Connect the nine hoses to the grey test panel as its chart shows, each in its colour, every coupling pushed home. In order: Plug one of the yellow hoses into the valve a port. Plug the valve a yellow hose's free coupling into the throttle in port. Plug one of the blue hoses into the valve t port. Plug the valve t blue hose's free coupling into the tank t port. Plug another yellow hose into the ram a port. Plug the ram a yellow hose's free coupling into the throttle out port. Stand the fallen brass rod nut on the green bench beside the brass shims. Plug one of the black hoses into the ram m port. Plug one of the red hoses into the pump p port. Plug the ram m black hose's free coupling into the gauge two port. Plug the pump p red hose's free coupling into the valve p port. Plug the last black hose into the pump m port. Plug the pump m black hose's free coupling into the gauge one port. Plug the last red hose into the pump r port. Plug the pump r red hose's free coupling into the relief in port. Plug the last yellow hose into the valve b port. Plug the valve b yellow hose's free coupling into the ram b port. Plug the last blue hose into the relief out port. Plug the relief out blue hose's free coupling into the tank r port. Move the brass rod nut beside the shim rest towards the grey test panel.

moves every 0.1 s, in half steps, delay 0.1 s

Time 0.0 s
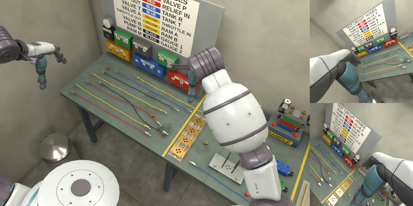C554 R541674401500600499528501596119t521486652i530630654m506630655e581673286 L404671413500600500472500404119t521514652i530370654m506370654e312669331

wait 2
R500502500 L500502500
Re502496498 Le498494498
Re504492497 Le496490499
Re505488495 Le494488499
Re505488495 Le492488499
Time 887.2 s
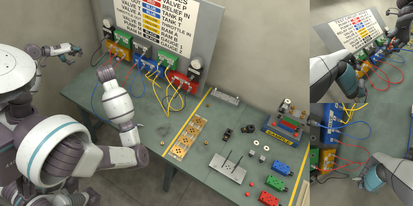C554 R424763504442525578535594495001t522542653i524572654m508556578e479788378 L386763526545586525426551457019t524470633i525414635m509445592e306800425

R535488577493538497500e471478573 L572544430495464507500e538526409
R535488579493538497500e455480576 L571546428495464507500e506512424
R533488582493538497500e427488577 L568546430495466507500e496506436
R534492584493536497500e409492575 L563544435497468505500e504506449
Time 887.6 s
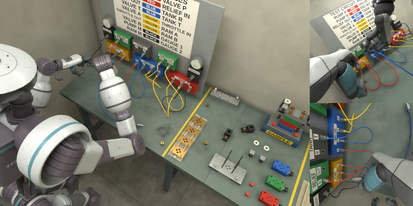C554 R433761521464530588534592482001t522542653i524572654m508556578e473783393 L401772513534589531437546438019t524470633i525414635m509445592e315806407

R538496583495532497500t503522492e424484567 L551532449497474505500e507504467
R541504577495524497500e450476557 L537524464498482502500e507502481
R544506572497516496500e479472546 L520510483e501500494
R541512564500510498500e499472535 L505506495500498500500e498500498
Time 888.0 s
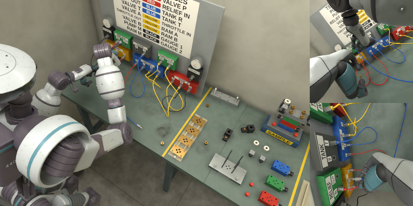C554 R440761536483534592530591472001t522542653i524572654m508556578e458780407 L411779502525590535448543426019t524470633i525414635m509445592e316807399

R535510551e512474524
R526506538e515478518
R517506520e511488508
hold
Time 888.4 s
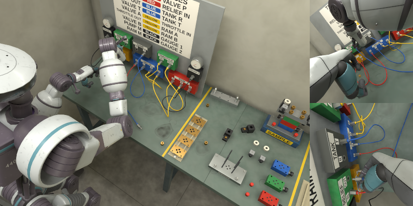C554 R448763550488535593530590469001t522542653i524572654m508556578e459774413 L412780501524590535449543425019t524470633i525414635m509445592e316807399

R500500500
hold
hold
hold
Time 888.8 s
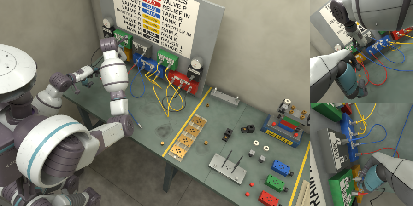C554 R449763551489535593530590470001t522542653i524572654m508556578e460774413 L412780501524590535449543425019t524470633i525414635m509445592e316807399

hold
R500500502
R503500506
R506500509498502500500
R506500509
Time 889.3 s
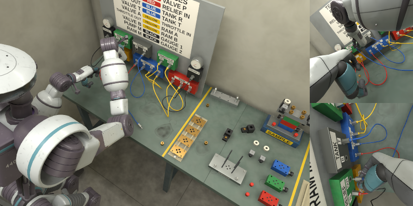C554 R449763552488535593530590470001t522542653i524572654m508556578e460774414 L412780501524590535449543425019t524470633i525414635m509445592e316807399

R504500510
R506500509
R506500509
R505500507e507492505
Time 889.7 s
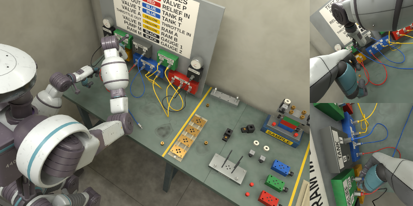C554 R451763554489536593529590469001t522542653i524572654m508556578e459772415 L412780501524590535449543425019t524470633i525414635m509445592e316807399

R505500507e509492505
R505500507e507492505
R506500509e503494506
R508500511e503492506
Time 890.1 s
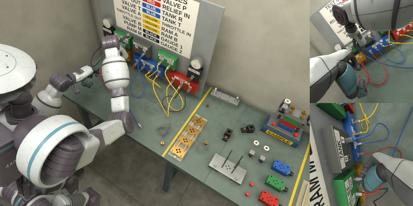C554 R451763555489536593529590468001t521543653i524572655m508556578e461771416 L412780501524590535449543425019t524470633i525414635m509445592e316807399

R508500511e505492505
R508500509
R500500502
R500500500
